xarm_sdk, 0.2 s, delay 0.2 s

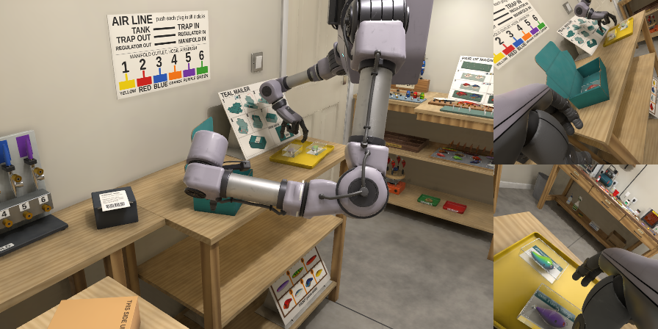R 205 -561 78, 0 0 -100, -93 36 0, 83, tips 15 -2 124, 25 95 126, 5 96 126, -11 40 66, -27 38 60. L 391 209 163, 4 -14 -99, -29 95 -14, 31, tips 15 -23 125, 23 -70 126, 5 -70 125, -11 -40 66, -27 -38 59. Base. Camera 186 1119 638, 12 -92 -38, -99 -13 0
right.set_servo_cartesian([204.6, -560.8, 78.1, -179.8, 0.2, -111.0])
right.set_gripper_position(734)
right.move_thumb(14.9, -2.2, 124.4)
right.move_index(24.9, 95.4, 125.6)
right.move_middle(5.0, 95.8, 125.5)
right.move_ring(-11.3, 39.9, 65.6)
right.move_little(-27.0, 37.6, 59.7)
left.set_servo_cartesian([390.7, 209.0, 162.8, -171.8, -0.1, -163.0])
left.set_gripper_position(279)
left.move_thumb(14.7, -23.3, 124.7)
left.move_index(22.5, -69.7, 125.6)
left.move_middle(5.0, -69.8, 125.2)
left.move_ring(-11.3, -40.2, 65.8)
left.move_little(-27.1, -37.8, 59.0)
base.move(0.0, 0.0, 0.0)

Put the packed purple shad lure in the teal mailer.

right.set_servo_cartesian([205.1, -561.4, 67.3, -179.7, -0.1, -111.1])
right.set_gripper_position(696)
right.move_thumb(14.9, 1.8, 124.3)
right.move_index(24.9, 92.4, 125.6)
right.move_middle(5.0, 92.8, 125.5)
right.move_ring(-11.4, 39.9, 65.7)
right.move_little(-27.3, 37.5, 59.8)
left.set_servo_cartesian([390.8, 209.1, 162.8, -171.8, 0.0, -163.0])
left.move_thumb(14.7, -23.4, 124.7)
left.move_index(22.0, -69.8, 125.5)
left.move_ring(-11.4, -40.2, 65.9)
left.move_little(-27.2, -38.1, 59.1)
